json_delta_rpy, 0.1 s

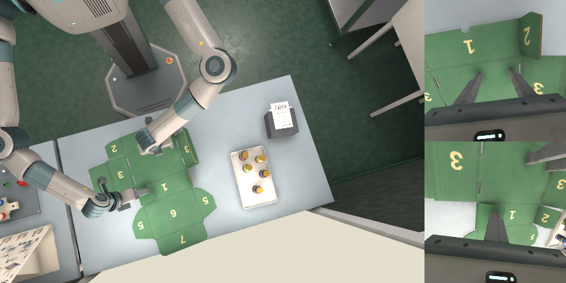R 747 -86 34, 0 41 -91, 0 91 41, 0. L 594 41 15, 0 0 -100, 0 100 0, 72. Base. Camera 798 203 1132, -14 5 -99, 34 94 0

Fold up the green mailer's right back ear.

{"right": {"position": {"x": -0.8, "y": -0.3, "z": 3.2}, "rotation": {"roll": -0.5, "pitch": 0.2, "yaw": -0.4}}, "left": {"grip": 0.57}}
